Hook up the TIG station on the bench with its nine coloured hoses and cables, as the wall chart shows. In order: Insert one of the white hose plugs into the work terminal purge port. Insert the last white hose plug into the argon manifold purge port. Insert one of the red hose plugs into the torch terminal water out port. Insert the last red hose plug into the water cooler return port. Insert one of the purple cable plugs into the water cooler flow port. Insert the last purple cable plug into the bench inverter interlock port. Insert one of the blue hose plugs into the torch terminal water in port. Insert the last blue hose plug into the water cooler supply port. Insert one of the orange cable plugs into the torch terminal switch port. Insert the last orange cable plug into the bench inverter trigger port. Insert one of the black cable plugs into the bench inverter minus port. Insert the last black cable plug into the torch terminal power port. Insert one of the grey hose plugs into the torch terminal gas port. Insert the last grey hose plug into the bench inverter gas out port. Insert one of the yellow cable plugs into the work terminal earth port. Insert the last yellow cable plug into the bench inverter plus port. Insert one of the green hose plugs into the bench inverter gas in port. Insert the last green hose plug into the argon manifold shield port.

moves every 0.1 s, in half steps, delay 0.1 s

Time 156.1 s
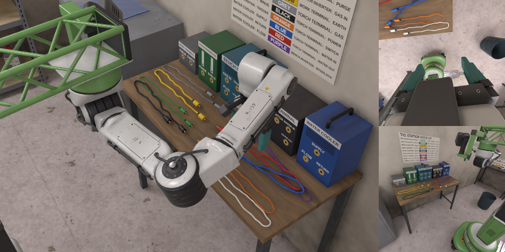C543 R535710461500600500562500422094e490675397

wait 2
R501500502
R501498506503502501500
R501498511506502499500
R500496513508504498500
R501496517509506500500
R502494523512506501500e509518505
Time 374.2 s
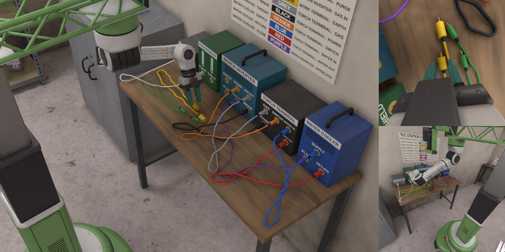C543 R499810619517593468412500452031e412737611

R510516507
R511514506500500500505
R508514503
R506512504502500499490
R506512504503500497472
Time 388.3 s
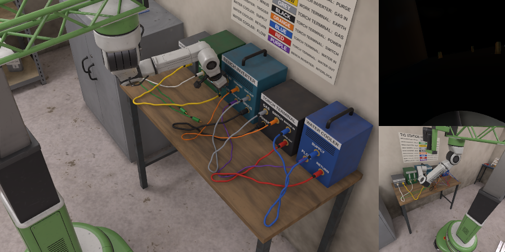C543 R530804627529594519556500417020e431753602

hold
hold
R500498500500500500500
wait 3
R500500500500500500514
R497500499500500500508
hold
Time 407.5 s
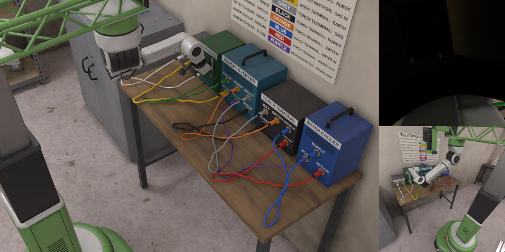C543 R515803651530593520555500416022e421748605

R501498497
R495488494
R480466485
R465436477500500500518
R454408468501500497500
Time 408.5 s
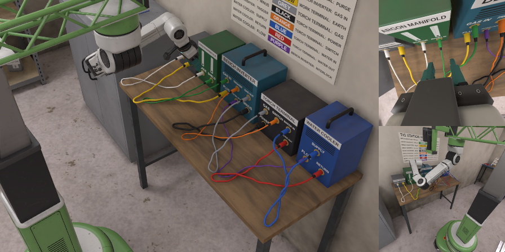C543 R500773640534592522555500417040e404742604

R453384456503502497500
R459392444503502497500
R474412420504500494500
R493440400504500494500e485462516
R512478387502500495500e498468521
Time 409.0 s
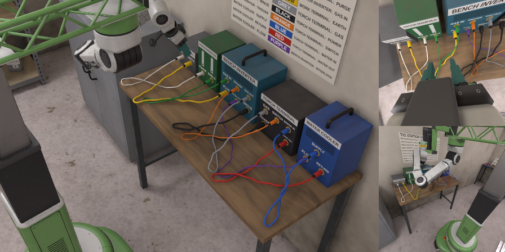C543 R489745625538589525555500417040e395733605

R517510399502500495500e506478517
R515534438e497494503
R506538475501500497500e488506488
R502524495
hold
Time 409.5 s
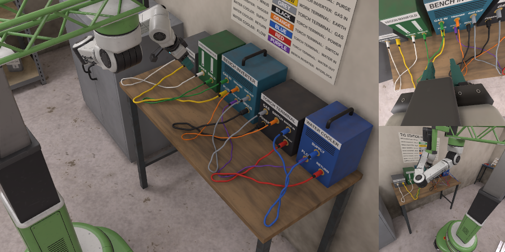C543 R492748605541587528556500417040e394729607

hold
hold
hold
hold
hold
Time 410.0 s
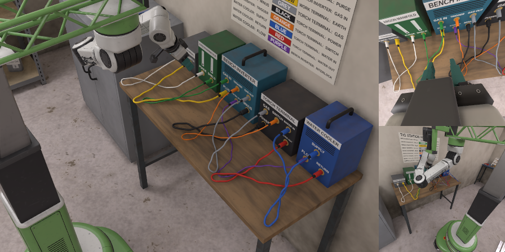C543 R492748605542587528555500417040e393729606

hold
hold
hold
hold
hold
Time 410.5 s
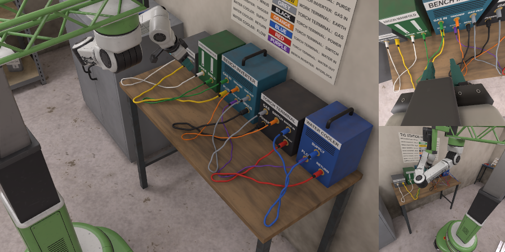C543 R492748605542587528555500417040e393729606

done
